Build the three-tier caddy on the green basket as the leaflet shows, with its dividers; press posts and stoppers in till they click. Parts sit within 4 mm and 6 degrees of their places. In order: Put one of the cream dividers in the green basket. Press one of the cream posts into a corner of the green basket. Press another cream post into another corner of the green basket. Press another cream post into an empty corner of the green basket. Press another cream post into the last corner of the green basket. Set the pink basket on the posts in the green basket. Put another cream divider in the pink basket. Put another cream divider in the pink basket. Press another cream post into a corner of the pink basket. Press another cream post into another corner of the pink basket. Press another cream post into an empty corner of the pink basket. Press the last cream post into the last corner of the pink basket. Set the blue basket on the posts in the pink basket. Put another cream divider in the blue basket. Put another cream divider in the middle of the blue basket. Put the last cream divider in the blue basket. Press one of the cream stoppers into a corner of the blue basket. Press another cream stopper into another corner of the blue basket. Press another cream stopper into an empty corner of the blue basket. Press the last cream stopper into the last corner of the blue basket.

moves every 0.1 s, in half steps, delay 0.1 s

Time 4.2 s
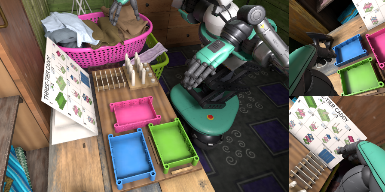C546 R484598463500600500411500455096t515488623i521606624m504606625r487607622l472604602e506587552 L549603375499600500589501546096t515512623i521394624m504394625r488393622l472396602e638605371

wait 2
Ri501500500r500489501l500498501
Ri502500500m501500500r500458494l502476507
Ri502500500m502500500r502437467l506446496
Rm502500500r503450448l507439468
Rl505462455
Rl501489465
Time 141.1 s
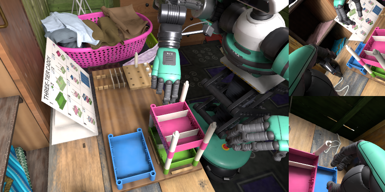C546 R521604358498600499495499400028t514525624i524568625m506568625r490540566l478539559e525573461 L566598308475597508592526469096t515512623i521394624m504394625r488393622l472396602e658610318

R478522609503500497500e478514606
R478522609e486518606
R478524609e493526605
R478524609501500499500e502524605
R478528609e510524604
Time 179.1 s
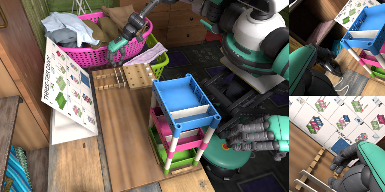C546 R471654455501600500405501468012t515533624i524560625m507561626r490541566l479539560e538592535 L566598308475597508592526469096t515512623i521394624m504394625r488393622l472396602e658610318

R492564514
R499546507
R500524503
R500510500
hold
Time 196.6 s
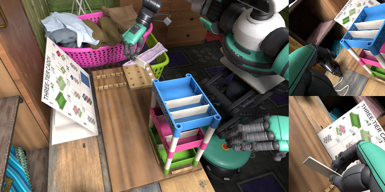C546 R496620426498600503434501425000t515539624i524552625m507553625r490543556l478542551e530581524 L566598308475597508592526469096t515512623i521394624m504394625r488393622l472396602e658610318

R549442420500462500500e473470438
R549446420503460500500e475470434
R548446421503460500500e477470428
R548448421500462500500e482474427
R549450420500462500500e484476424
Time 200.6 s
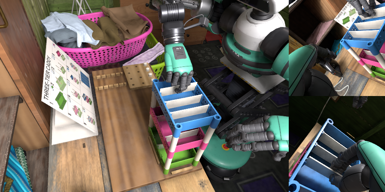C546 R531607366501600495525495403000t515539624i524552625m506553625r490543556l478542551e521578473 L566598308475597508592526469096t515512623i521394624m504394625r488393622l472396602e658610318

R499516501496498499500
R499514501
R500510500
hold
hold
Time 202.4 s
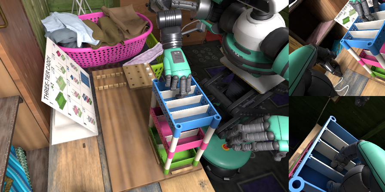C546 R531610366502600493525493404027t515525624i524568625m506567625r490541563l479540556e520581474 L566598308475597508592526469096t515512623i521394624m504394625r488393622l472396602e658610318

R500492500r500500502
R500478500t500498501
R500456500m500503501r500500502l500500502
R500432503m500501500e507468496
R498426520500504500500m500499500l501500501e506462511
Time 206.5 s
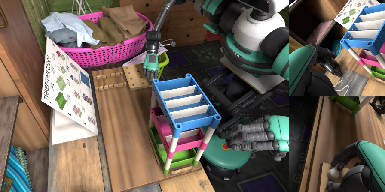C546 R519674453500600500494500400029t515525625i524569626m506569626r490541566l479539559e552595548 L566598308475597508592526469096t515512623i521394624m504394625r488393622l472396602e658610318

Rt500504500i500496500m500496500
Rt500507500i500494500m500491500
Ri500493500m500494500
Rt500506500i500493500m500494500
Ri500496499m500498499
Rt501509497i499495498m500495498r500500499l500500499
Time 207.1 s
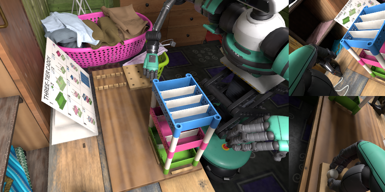C546 R519673453500600500494500400015t515531625i524561626m506561626r490541566l479539559e552595548 L566598308475597508592526469096t515512623i521394624m504394625r488393622l472396602e658610318

Rt502518494i498492497m500492496r500500497l500500497
Rt503524490i498489496m499490495
R500498500t502522492r500500497l501500497
R500484500i498487496m499489496r500500497l501501498
R500466500l501501498
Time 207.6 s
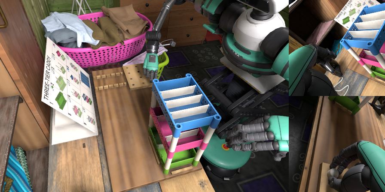C546 R519672453500600500494500400011t515534624i524561626m505560625r490541562l479540556e553595548 L566598308475597508592526469096t515512623i521394624m504394625r488393622l472396602e658610318

R501434501r500500497l500500498
R501408499
R503390494501500499500r500501497l500500498
R504386487
R508386474
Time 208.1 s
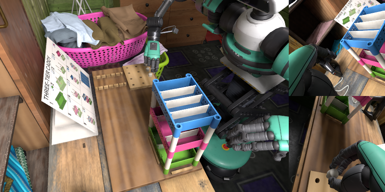C546 R519649452500600500494500400011t515534624i524561626m505559625r490541558l479540553e556592550 L566598308475597508592526469096t515512623i521394624m504394625r488393622l472396602e658610318

R513390463r500501498l500501499
R516396452
R519400443
R521408432r500501499l500501499e433484452
R525416422t502515495i498490496m501494497e431472442
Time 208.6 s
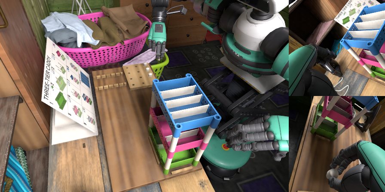C546 R524623439500600500494500400011t515534624i524561626m505559625r490542557l478541551e545590542 L566598308475597508592526469096t515512623i521394624m504394625r488393622l472396602e658611318

R527424415499502501500
R529430409
R532436406t501516495m500493497
R532442403t501515495
R532450400e454460398
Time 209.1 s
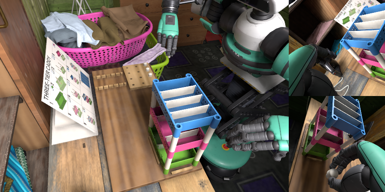C546 R530607418500600500493500400012t515533624i524561625m507559625r490543556l478542551e531583525 L566598308475597508592526469096t515512623i521394624m504394625r488393622l472396602e658610318

R533454399497500500500t502518494m499492497e466458397
R535458395t502520493i498489496m499491496e475456396
R535462395t502522492i497488496m499490496e484462393
R533464393e494462394
R535464395t503522492e504462392
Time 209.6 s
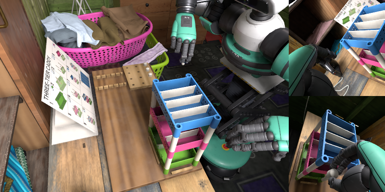C546 R539595391501600500493500400011t515534624i524561625m506559625r490543556l478542551e522573497 L566598308476597508592526469096t515512623i521394624m504394625r488393622l472396602e658611318

R536468393497500500500e514466394
R535472392e522470394
R533476390496500501500e529474398
R533480390e536482396
R535484389e545486399
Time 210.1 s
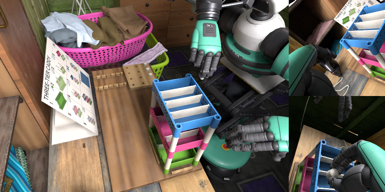C546 R548588363500600499494499400011t515534624i523561626m506559625r490543556l478542551e526564469 L566598308476597508592526469096t515512623i521394624m504394625r488393622l472396602e658611318

R535498392e550494401
R529516406e547498423
R521530426e539496448
R511532457e521498476
R503528483
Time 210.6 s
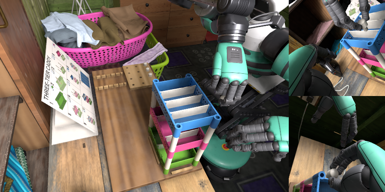C546 R556592339500600499494499400011t515534624i523561626m506559625r490543556l478542551e540561445 L566598308475597508592526469096t515512623i521394624m504394625r488393622l472396602e658610318

R497518497
Rt501515495i499490497m500494497
R497498500497500500500
R500498500
hold
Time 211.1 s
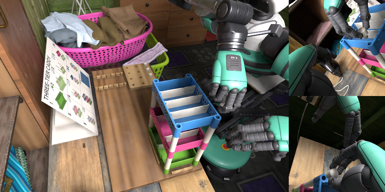C546 R556594338500600497494497400011t515534624i524561626m506559625r490543556l478542551e539562445 L566598308475597508592526469096t515512623i521394624m504394625r488393622l472396602e658611318

hold
R501508504497500503500
R506518506494500503500
R503522503
R497520497
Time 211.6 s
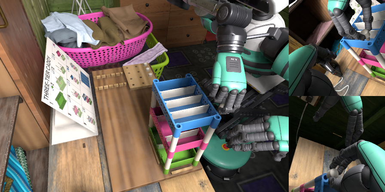C546 R556597338499600494494494400011t515534624i524561626m506559625r490543556l478542551e537563446 L566598308475597508592526469096t515512623i521394624m504394625r488393622l472396602e658611318

R494520494
R494518494
R497514497
R500510500
R501508501
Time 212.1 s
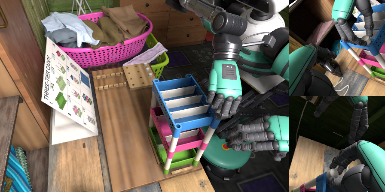C546 R555601337499600494494494400011t515533624i524561626m506559625r490543556l478542551e537565446 L566598308475597508592526469096t515512623i521394624m504394625r488393622l472396602e658611318

hold
hold
hold
R500502500t501517494i498489496m500493497
R500508500t501518494i498488496m500492497
R500514500
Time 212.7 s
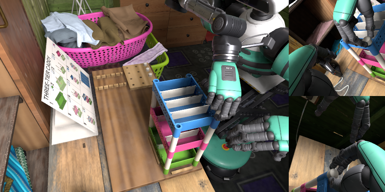C546 R555602337499600494494494400011t514534624i524561626m506559625r490543556l478542551e536565446 L566598308475597508592526469096t515512623i521394624m504394625r488393622l472396602e658611318

R500516500t502518494
R501518501t502519493m500492496
R501526501t503521492i497487495m500491495
R500530500t503523491i497486494m500489495
R500532500t504527488m500487494e499500501
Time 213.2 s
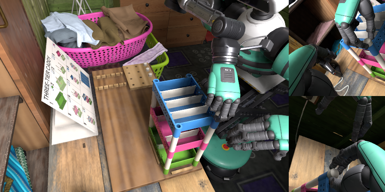C546 R555604338499600493493493400011t514534624i524560625m506560625r490543556l478542551e536566446 L566598308475597508592526469096t515512623i521394624m504394625r488393622l472396602e658611318

Rt505530486i497484494m499485493e499504501
Rt505531486i497483494
hold
hold
R500522497t504522491i497487495m501488495
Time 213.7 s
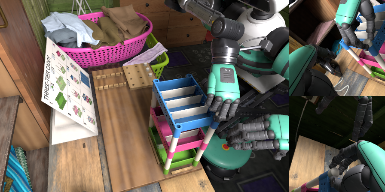C546 R555604338499600493493493400009t514536623i526562626m504559625r490543556l478542551e536566447 L566598308475597508592526469096t515512623i521394624m504394625r488393622l472396602e658611318

R500514497t501507498i498495499m501496499
R500508497t500499500i499500500m500501500
R501502499t500499500i500501500m500502500
R501500499t500499500i500502500m500502500
R501498499t500498500i500502500m500503500
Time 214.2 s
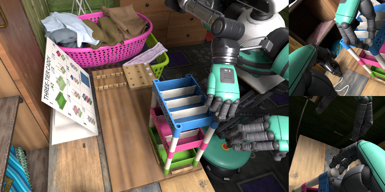C546 R555604338499600494493494400013t514533623i525563626m504561625r490543556l478542551e536566446 L566598308475597508592526469096t515512623i521394624m504394625r488393622l472396602e658611318

R501494499t500495500i500505500m500506500r500499501l500499501
R500488500t501492500i499505499m501507500r500498504
R500470500t501493501i499504500l501498505
R500452503i499502500m502503500r500499507l501499503
R497430514l501499506e510468510
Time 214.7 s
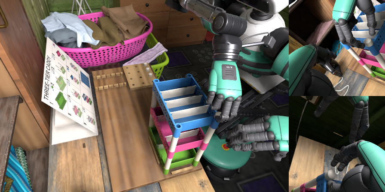C546 R555598338499600494494494400029t515524624i524569626m505568625r490541561l479540555e537564446 L566598308475597508592526469096t515512623i521394624m504394625r488393622l472396602e658610318

R491422530r500500504
R480436561r500500502l500499504
R473466588
R467492604503500500500r500500501e455498593
R465512608e458506598
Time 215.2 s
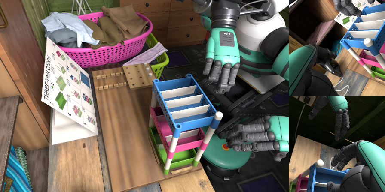C546 R550586354498600494494494400030t515524624i524569625m506569625r490540566l479539560e531559461 L566598308475597508592526469096t515512623i521394624m504394625r488393622l472396602e658611318

R467524607e462514603
R468532605
R467536604504500499500
R467538604
R468542602e491536599
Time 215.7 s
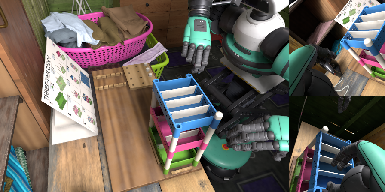C546 R541593381498600496493495400030t515524624i524569625m506569625r490541566l479539560e523566487 L566598308475597508592526469096t515512623i521394624m504394625r488393622l472396602e658611318

R468544602e499538605
R469546601504498499500e506538603
R469546601e516544602
R469548601e526544603
R468550600e536542598
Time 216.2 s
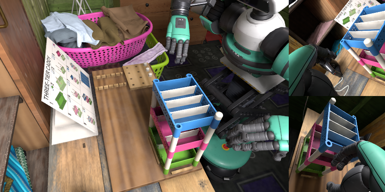C546 R534603405499600497494497400030t515524624i524569625m506569625r490541566l479539560e525574509 L566598308475597508592526469096t515512623i521394624m504394625r488393622l472396602e658610318

R469552598504500499500
R471554597
R471556594
R472558592
R472562590
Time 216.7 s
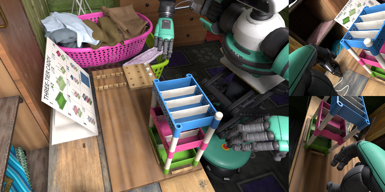C546 R526619432499600498494498400030t515524624i524569625m506569625r490541566l479539560e541587538 L566598308475597508592526469096t515512623i521394624m504394625r488393622l472396602e658611318

R473564588504500499500
R473568585
R475572581
R475580575
R477586570
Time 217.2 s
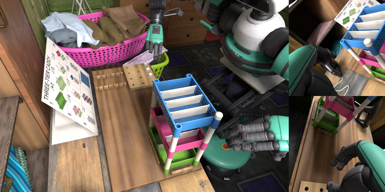C546 R520635452500600499494499400030t515524624i524569625m506569625r490541566l479539560e555592550 L566598308475597508592526469096t515512623i521394624m504394625r488393622l472396602e658611318

R481592560
R485594550e523510511
R489590534
R492578520
R497556509
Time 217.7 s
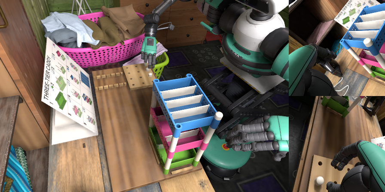C546 R516659465500600500494500400030t515524624i524569625m506569625r490541566l479539560e564593554 L566598308475597508592526469096t515512623i521394624m504394625r488393622l472396602e658611318

R500536503
R501518501
hold
hold
hold
R501510499501500499500
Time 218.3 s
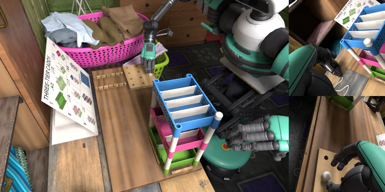C546 R516666466500600500494500400030t515524624i524569625m506569625r490541566l479539560e563593553 L566598308475597508592526469096t515512623i521394624m504394625r488393622l472396602e658611318

R501522499
R500530500
R500530500
R500526500
R500518500
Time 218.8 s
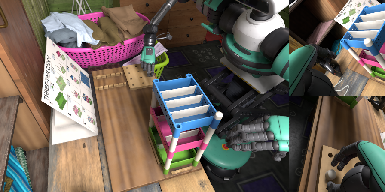C546 R516672465501600500494501400030t515524624i524569625m506569625r490541566l479539560e561594552 L566598308475597508592526469096t515512623i521394624m504394625r488393622l472396602e658611318

hold
R500502500
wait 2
Rt500502500i500497500m500498500
Rt500508500i500491500m500493500
Rt500507500i500493500m500494500
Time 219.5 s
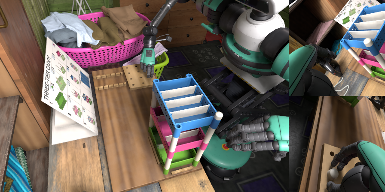C546 R515674465501600500494501400028t515525624i524568626m506568625r490541566l479539560e560594552 L566598308475597508592526469096t515512623i521394624m504394625r488393622l472396602e658611318

Rt501507499i499497499m500498499r500500499l500500499
Rt501500500i500497500m500499500r499500500l501500500
Rt500503500m500496501
Rt500498500i500501500m500497501r500500501
Rm500495500
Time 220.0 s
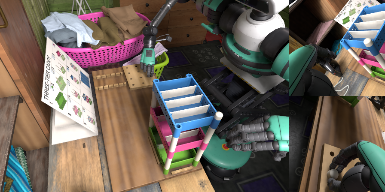C546 R515673465501600500494500400016t515531624i524562626m506561626r490540566l479539560e560594552 L566598308475597508592526469096t515512623i521394624m504394625r488393622l472396602e658611318

Rt501507498i499494498m500498498r500500499l500500499
Rt501515496i499490498m500495497r500500497l500500498
R501498501t501511498i499493499m500497498l501500497
R500486500t501511497i499493498m500496498r500500497
R500468500t502513496i498491497m499495498r500500497l501500497
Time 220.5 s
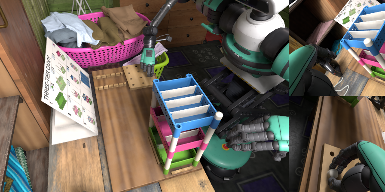C546 R516673465501600500494501400013t515532624i524561626m507560624r490540563l479539557e560594552 L566598308475597508592526469096t515512623i521394624m504394625r488393622l472396602e658611318

R501440496t502514496i498490497m499494498r500500497
R505418489t502515496i498490497m499493498r500500497l500500498
R511406472t502516495i498489497r500500497l500500498
R516404454t502518494i498487496m500495498l500501498
R519408440t503520493i497486495m500494497r500501497l500501498
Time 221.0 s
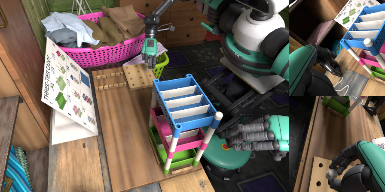C546 R517655461500600500494500400011t515533624i524561626m505558624r490540559l479539554e563593553 L566598308475597508592526469096t515512623i521394624m504394625r488393622l472396602e658611318

R521414435499500501500t503521492
R523420430l500501499
R524422426497498500500r499501499
R525424422i497485494l500501499e433486457
R527426420e431476448
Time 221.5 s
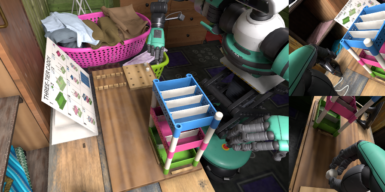C546 R522633444500600499494499400010t514534624i524561626m505558624r490541557l478541552e552592547 L566598308475597508592526469096t515512623i521394624m504394625r488393622l472396602e658611318

R525428419r500502499l500501499
R525430419
R527430417497500500500
R527432417
R528434416e453454422
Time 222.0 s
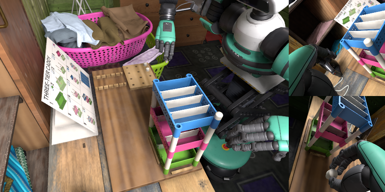C546 R530613420500600499495499400010t514534624i524561626m505558624r490543556l478542551e532583527 L566598308475597508592526469096t515512623i521394624m504394625r488393622l472396602e658611318

R528434416497500500500
R530434415
R530438415
R529440412497500503500
R529448412e493454407
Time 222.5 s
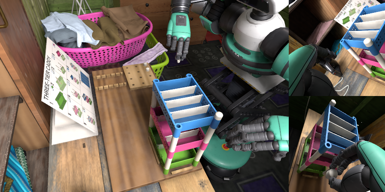C546 R537597398500600498495498400010t514534624i524561626m505558624r490543556l478542551e524571503 L566598308475597508592526469096t515512623i521394624m504394625r488393622l472396602e658611318

R528464419e498462418
R523482433497500500500e500478434
R513502457t505520493i497484494m500495498e501490462
R505514480e500498486
R501512496e499504499
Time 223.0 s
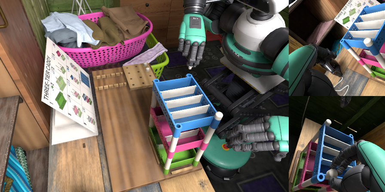C546 R542594383499600497495497400010t515534624i524561626m505558624r490543556l478542551e524565489 L566598308475597508592526469096t515512623i521394624m504394625r488393622l472396602e658611318

hold
R500500500
hold
R501500501
R509508505497500500500
R511514508496500501500
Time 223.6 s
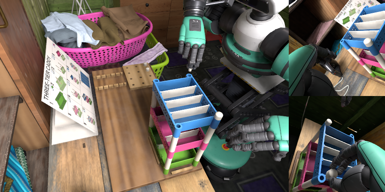C546 R542594383499600496495496400011t515534624i524561626m505558624r490543556l478542551e523566489 L566598308475597508592526469096t515512623i521394624m504394625r488393622l472396602e658611318

R506518506
R499518499
R496520493
R496518493
R497514497
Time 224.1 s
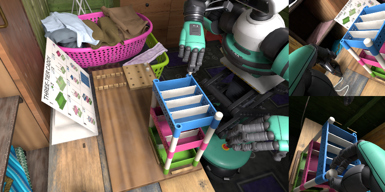C546 R542599383499600495495495400011t515534624i524561626m505558624r490543556l478542551e523568490 L566598308475597508592526469096t515512623i521394624m504394625r488393622l472396602e658611318

R500510500t504520492i497483493m501496498
R501508501
hold
R500500500
hold
